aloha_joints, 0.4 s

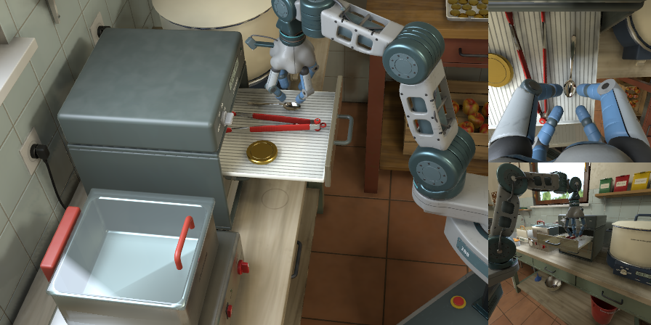R joints 54 14 11 80 15 84 99, 280 -508 260, 0 -8 -100, -100 2 -1, 40, tips 0 -30 157, 30 0 158, 0 30 158, -30 0 158. Torso joints 591. Camera 1002 530 1326, -33 -61 -72, -82 56 -10
[0.946, 0.244, 0.199, 1.396, 0.253, 1.464, 1.723, 0.25, 0.000, -0.030, 0.157, 0.030, 0.000, 0.158, 0.000, 0.030, 0.158, -0.030, 0.000, 0.158, 0.591]

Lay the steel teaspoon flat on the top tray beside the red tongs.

[0.920, 0.283, -0.206, 1.760, 0.157, 1.237, 1.801, 0.96, 0.000, -0.088, 0.158, 0.087, 0.000, 0.158, 0.000, 0.088, 0.158, -0.087, 0.000, 0.158, 0.592]
